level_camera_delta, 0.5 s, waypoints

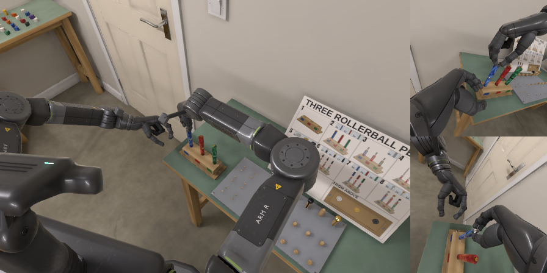R -96 716 601, 0 100 0, -40 0 92, 11, tips 15 34 125, 24 59 126, 6 60 126, -10 42 57, -22 42 52. L -187 787 597, 62 57 -54, -66 1 -75, 29, tips 15 -25 125, 24 -69 126, 6 -69 126, -10 -40 66, -21 -39 59. Base. Camera 868, -4 79 61, 100 5 0

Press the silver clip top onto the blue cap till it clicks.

R500503500500492500489t500509498i499497499m500496499r500500500l500500500 L500500500500500500501t500500500i500500500m500500500r500500500l500500500 B500500500
